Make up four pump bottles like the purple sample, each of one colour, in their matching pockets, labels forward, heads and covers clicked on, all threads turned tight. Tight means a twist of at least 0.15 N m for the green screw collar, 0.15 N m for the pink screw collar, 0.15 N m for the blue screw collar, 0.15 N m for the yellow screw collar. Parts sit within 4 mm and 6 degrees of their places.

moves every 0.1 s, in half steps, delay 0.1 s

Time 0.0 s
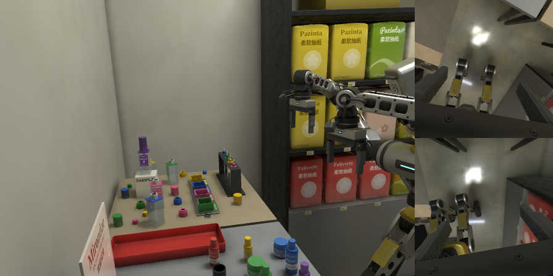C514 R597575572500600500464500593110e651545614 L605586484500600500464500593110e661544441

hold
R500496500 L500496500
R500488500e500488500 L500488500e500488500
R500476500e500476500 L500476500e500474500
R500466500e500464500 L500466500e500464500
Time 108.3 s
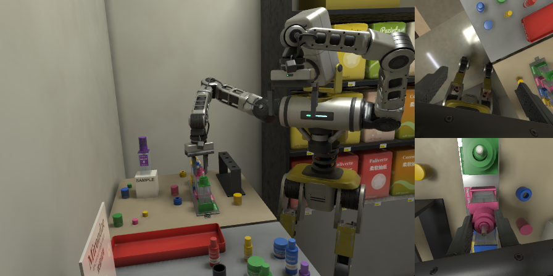C514 R489612554500600500409500458036e503531620 L560541474500600500414500551110e631499475

R500500500500392500500
R500500500500392500500
R500500500500390500500e498512501
R500500500500390500500
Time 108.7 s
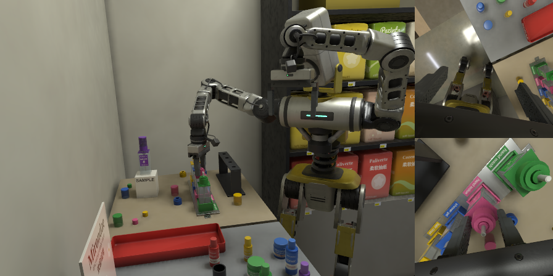C514 R489612554500600500469500405042e503531620 L560541474500600500414500551110e631499475

R499500498500392500500
R500500500500392500500
R500500500500390500500
R500500500500390500500
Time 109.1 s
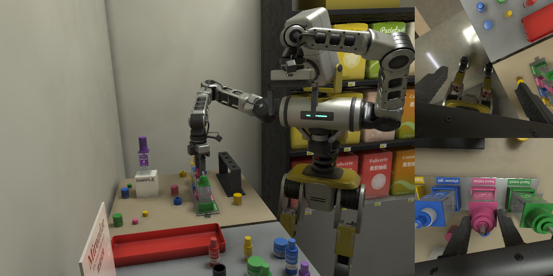C514 R489612554500600500549500413042e503533621 L560541474500600500414500551110e631499475

R500500500500392500500
R498500501500392500500
R500500500500392500500
R500500500500392500500
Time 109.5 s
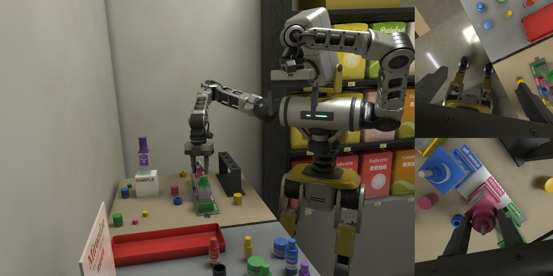C514 R489612554500600500598500478042e503533621 L560541474500600500414500551110e631499475

R500500500500390500500
R500500500500390500500
R500500500500392500500
R500500500500392500500
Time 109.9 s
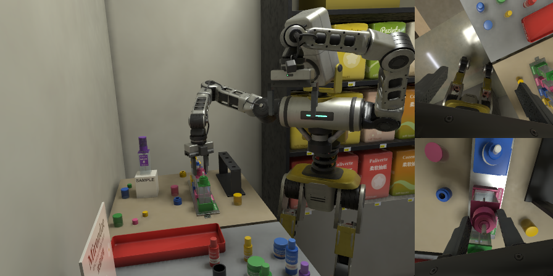C514 R489612554500600500582500557042e503534621 L560541474500600500414500551110e631499475

R500500500500390500500
R500500500500390500500e499510503
R500500500500392500500
R500500500500392500500
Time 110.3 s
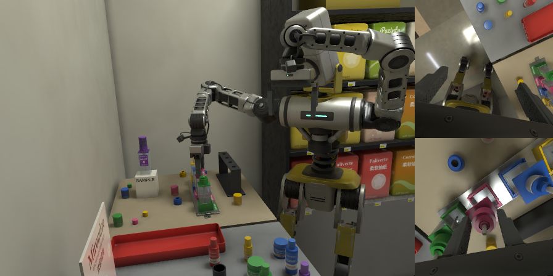C514 R489612554500600500512500599042e503535621 L560541474500600500414500551110e631499475

R500502500502392499500
R500500500502392499500
R500500500500398500500
R500500500500436500500
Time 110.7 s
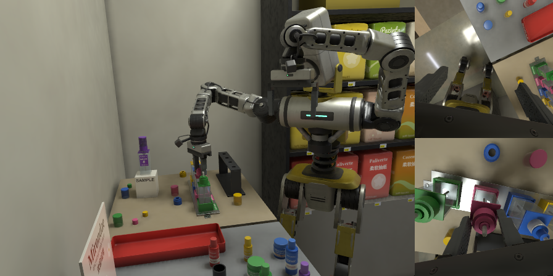C514 R489612554500600501436500576042e502536621 L560541474500600500414500551110e631499475

R500500500500478500500
hold
hold
R500500500500512500484
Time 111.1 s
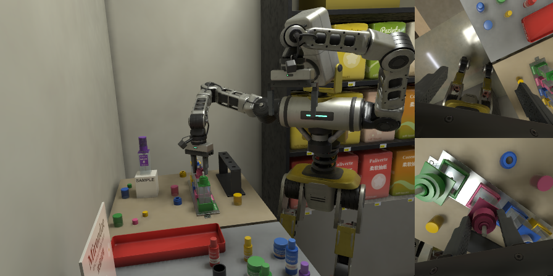C514 R489612554500600500416500555042e502536621 L560541474500600500414500551110e631499475

R500500500500526500500
R500500500500550500500
R500500500500572500500
R500500500500590500500
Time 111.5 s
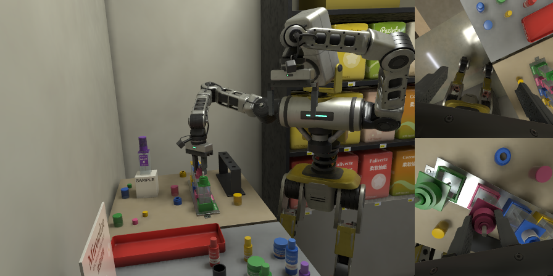C514 R489612554500600500430500571034e502536621 L560541474500600500414500551110e631499475

R500500500500604500500
R500500500500608500500
R502500499500608500500e500500500
R502500499500608500500
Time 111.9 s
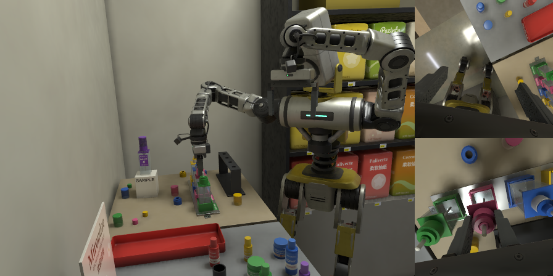C514 R488612554500600500498500600034e502535621 L560541474500600500414500551110e631499475

R500500500498608501500
R500500500497610499500
R500500500499610498500
R501500497500610500500e498504501
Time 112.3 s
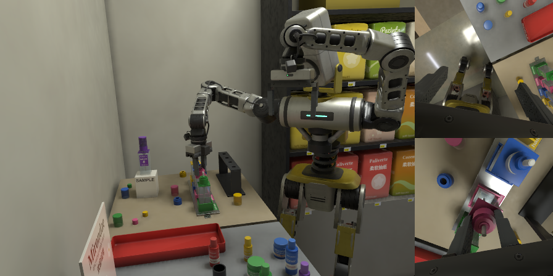C514 R489612554500600500572500569034e503534621 L560541474500600500414500551110e631499475

R501500497500608500500
R499500498498608501500
R500500500498610501500
R500500500500610500500
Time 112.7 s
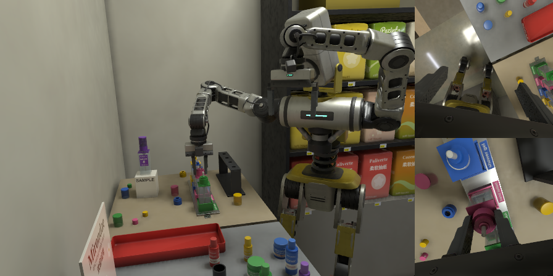C514 R489612554500600500600500493034e502534621 L560541475500600500414500551110e631499475

R499500498500608500500
R499500498500608500500
R500500500500610500500
R500500500498610501500
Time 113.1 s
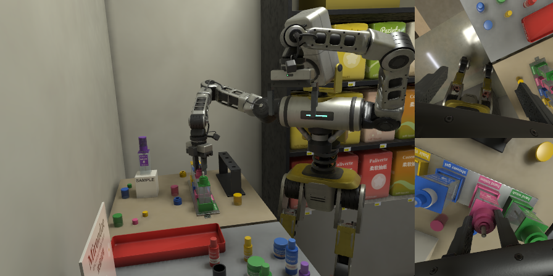C514 R489612554500600500562500422034e502533620 L560541474500600500414500551110e631499475

R500500500498608501500
R500500500500608500500e499502498
R499500498500610500500
R499500498500610500500
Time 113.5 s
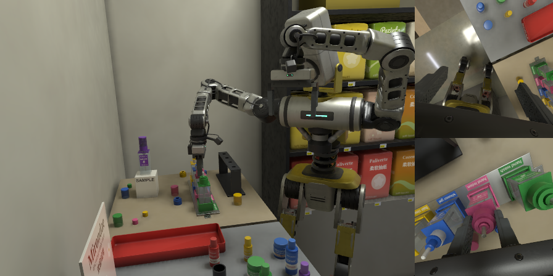C514 R489612554500600500484500401034e503532620 L560541474500600500414500551110e631499475

R500500500500608500500
R500500500500610500500
R499500498500606500500
R499500498500568500500
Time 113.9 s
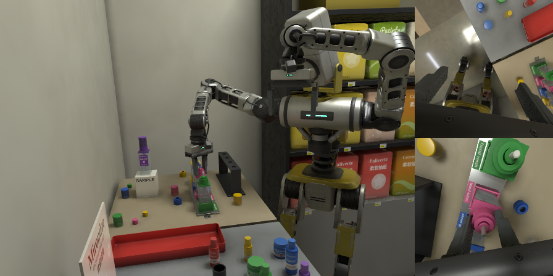C514 R489612554500600500417500444035e503531620 L560541475500600500414500551110e631499475

hold
hold
hold
R500498500500502500524
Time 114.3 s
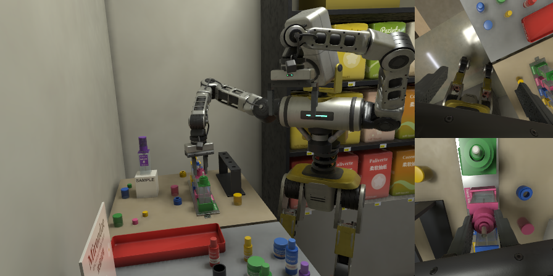C514 R489612554500600501405500469033e502531620 L560541474500600500414500551110e631499475

R500492500500498500500
R498472501500488500500
R496452502500478500500
R484432508500462500500e519484515
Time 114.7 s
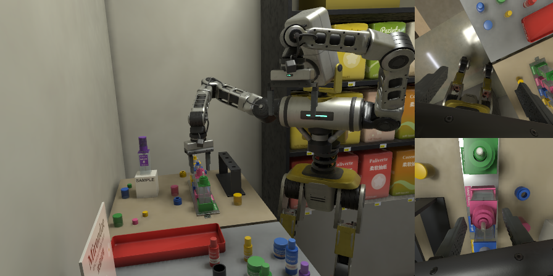C514 R488608554500600501407500463058e503530620 L560541474500600500414500551110e631499475

R467426515500448500500e519490519
R446450512500442500500
R430486505500440500500
R426528488500440500500
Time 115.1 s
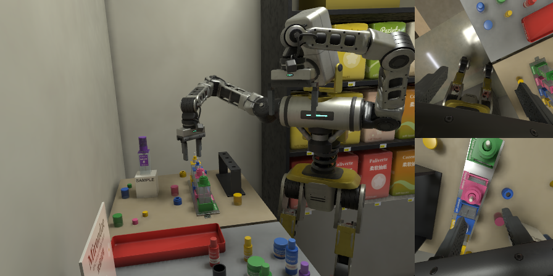C514 R479595556500600500428500431058e506529623 L561541475500600500414500551110e631499475

R433558476500440500500
R448578473500440500500
R463590476501442502500
R476598481499450503500
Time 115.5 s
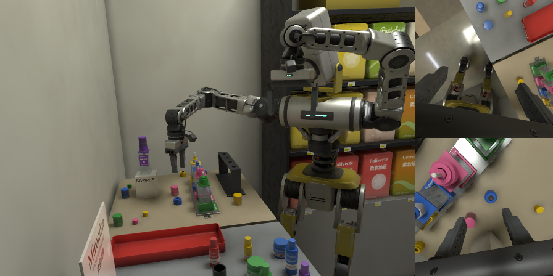C514 R466609552501600500466500406058e498541617 L560541474500600500414500551110e631499475

R486598487498462501500
R494588492500478500500
R497572495
R499542498
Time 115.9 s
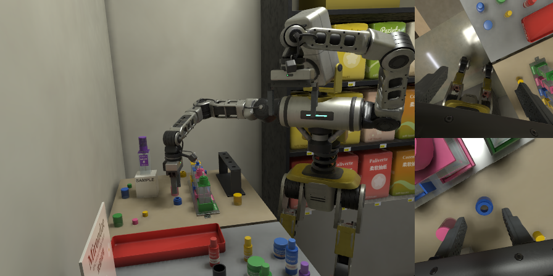C514 R463629549501600500489500401058e494554612 L560541474500600500414500551110e631499475

hold
hold
hold
R502524499
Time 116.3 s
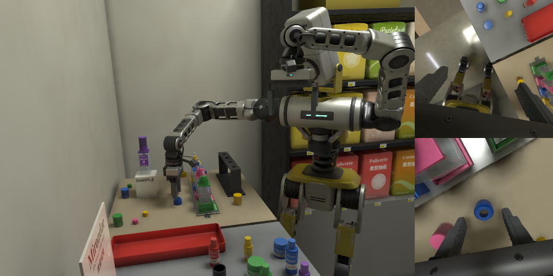C514 R463632549500600500489500401058e493556611 L560541474500600500414500551110e631499475

R502546499
R500544500
R498528501499500503500
R500514500
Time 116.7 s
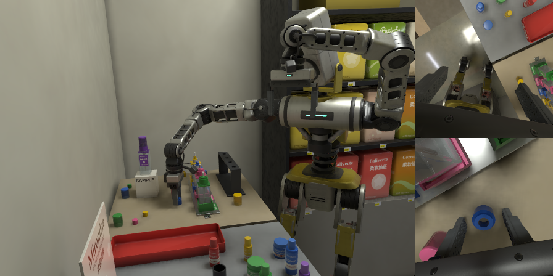C514 R463640549500600500489500401058e493560610 L560541474500600500414500551110e631499475

hold
hold
R500498500500500500468
hold
hold
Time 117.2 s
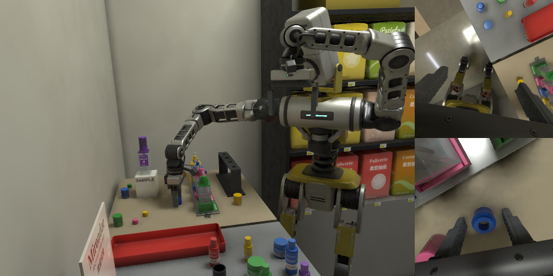C514 R463641549499600500489500401046e493560610 L560541474500600500414500551110e631499475

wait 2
R500498500
R500494500
R500476500500498500500
R502452504500494500500
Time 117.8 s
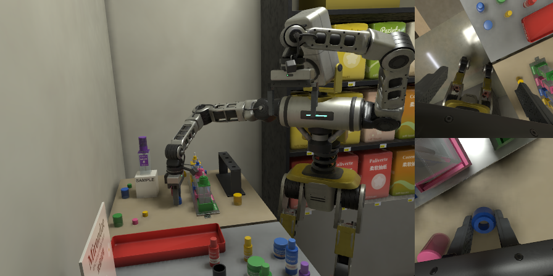C514 R463640549499600500489500401034e493560610 L560541474500600500414500551110e631499475

R505428513500474500500
R509414522500454500500
R515410533500446500500
R521414541501444497500e534412532
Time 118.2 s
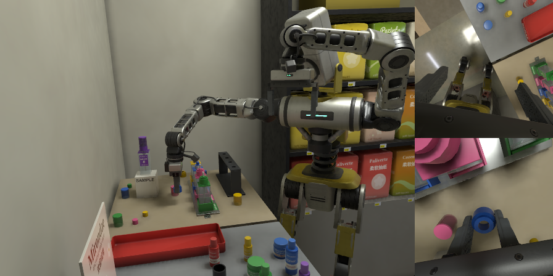C514 R464626552499600500509500400034e495548614 L560541474500600500414500551110e631499475

R529420548501444497500e545418535
R534426552500444500500
R541430553500444500500
R548436554502444499500
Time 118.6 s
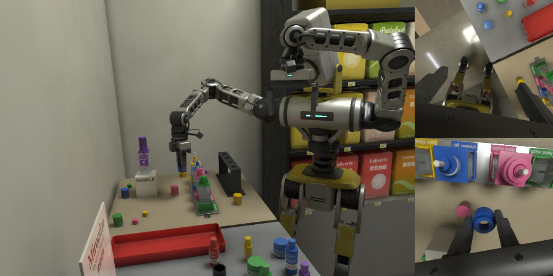C514 R470608562499600499549500413034e505529622 L560541474500600500414500551110e631499475

R554448553501444497500
R554462548501444497500
R542492533500442500500
R524518517500446500500
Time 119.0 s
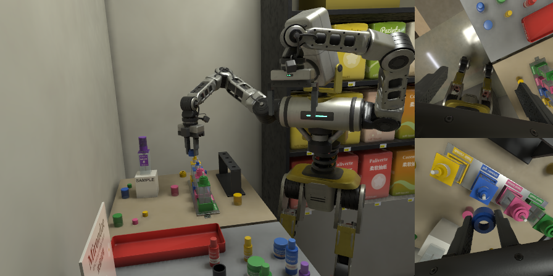C514 R482596574500600499581500442034e521519631 L560541474500600500414500551110e631499475

R511518508502468499500
hold
hold
hold
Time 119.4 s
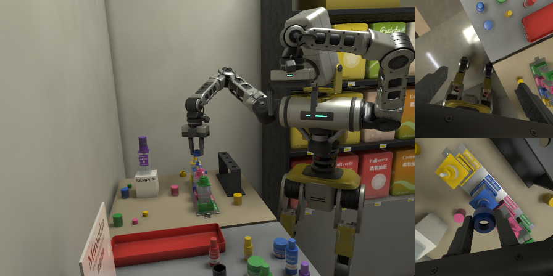C514 R485598576500600500593500464034e523520633 L560541474500600500414500551110e631499475

R499522498
R499540498
R500544500
R500538500498500501500
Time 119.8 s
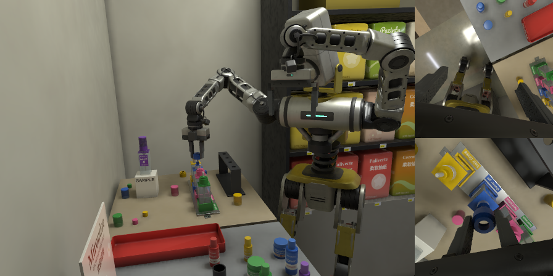C514 R485603576500600500593500464034e521520632 L560541474500600500414500551110e631499476

R500528500
R500518500
R500514500
R500518500
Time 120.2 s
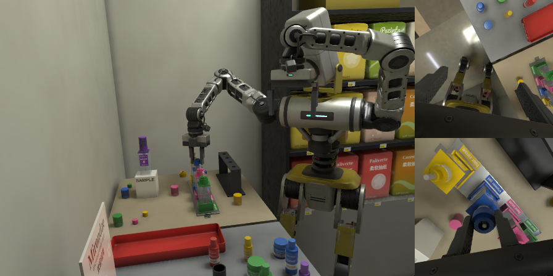C514 R485609576500600499593500464034e519522631 L560541474500600500414500551110e631499475

hold
hold
hold
R500500500502510499500
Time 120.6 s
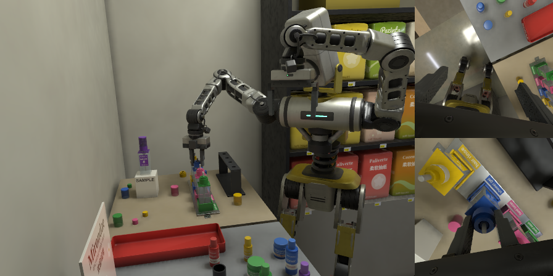C514 R485611576500600499593500464034e518522631 L560541474500600500414500551110e631499475

R500500500500528500500
R500502500500560500500e500498500
R500502500500590500500
R500502500499604498500
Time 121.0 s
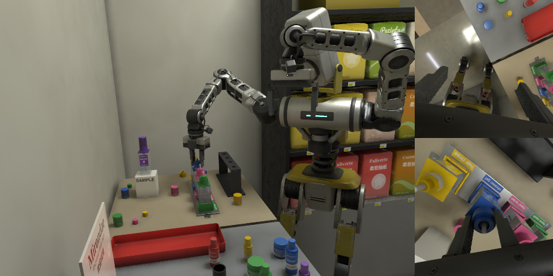C514 R485611576499600499582500442034e518522631 L560541474500600500414500551110e631499475

R500502500499608498500
R500500500499608498500
R500500500499608498500e498488492
R500500500499610498500
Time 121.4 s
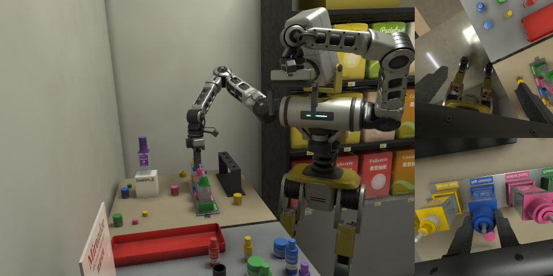C514 R485611576499600500515500401034e518518628 L560541474500600500414500551110e631499475

R502502499500610500500
R502502499500608500500
R500500500500608500500
R500500500499610498500e500486487
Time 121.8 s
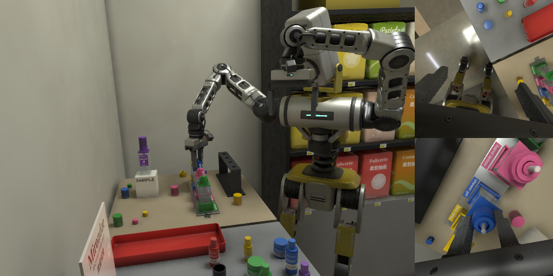C514 R485611576499600501437500422034e518514625 L560541474500600500414500551110e631499475

R500500500498610501500
R500500500500608500500
R499500498500600500500
R499500498500564500500
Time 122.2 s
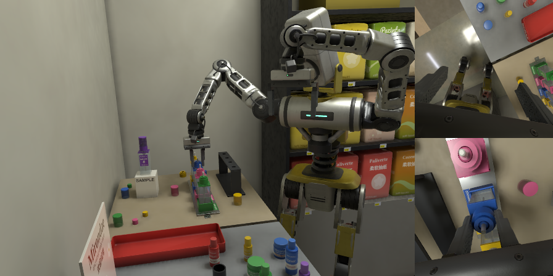C514 R485611576500600501400500494034e517510621 L560541474500600500414500551110e631499475

hold
hold
hold
R500500500498456501510e502514517
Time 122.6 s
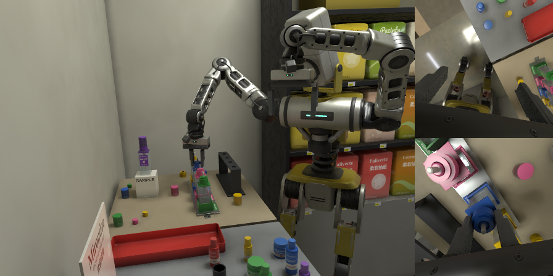C514 R485611576500600501403500522034e517509619 L560541474500600500414500551110e631499475

R500500500498412501508
R500500500500396500500
R500500500500394500500
R498500501500392500500
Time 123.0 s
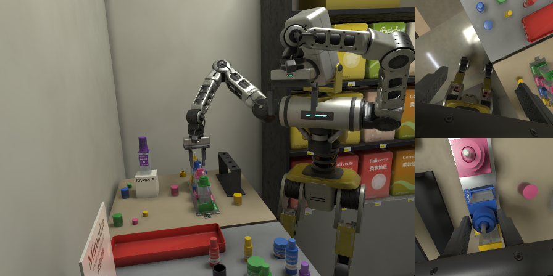C514 R485611576499600500405500470042e517512623 L560541475500600500414500551110e631499475

R500500500500390500500
R500502500501392502500
R500500500501392502500e502522517
R500500500500390500500
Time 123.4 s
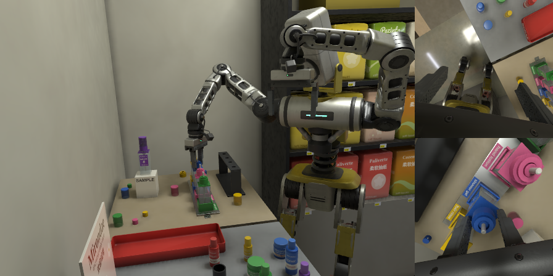C514 R485611576499600500458499409042e518516626 L560541474500600500414500551110e631499475

R500500500500392500500
R500500500500392500500
R500500500500390500500
R500500500500392500500
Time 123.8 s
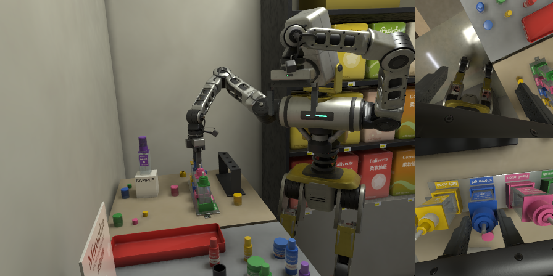C514 R485611576500600499538499408042e518520629 L560541474500600500414500551110e631499475

R500500500500392500500
R500500500500390500500
R500500500500390500500e498520510
R500500500500392500500
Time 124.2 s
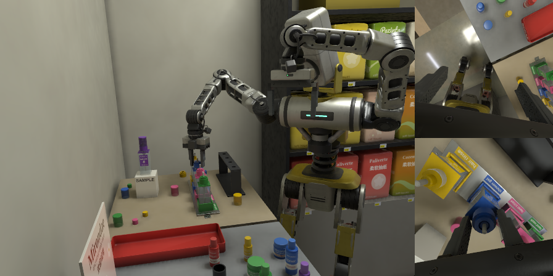C514 R485611576500600499594499466042e518522631 L560541474500600500414500551110e631499475

R500500500500392500500
R500500500500392500500
R500500500500392500500
R501500502500390500500
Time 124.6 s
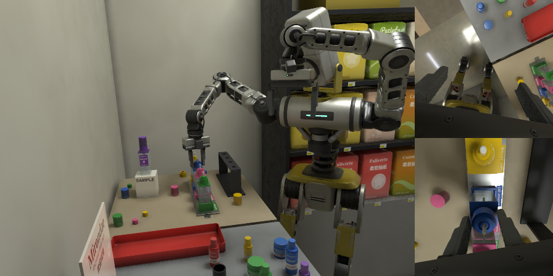C514 R485611576501600500588499547042e518526632 L560541474500600500414500551110e631499475

R503500501500390500500
R502500499500392500500
R500500500500392500500e498514505
R498500501500392500500
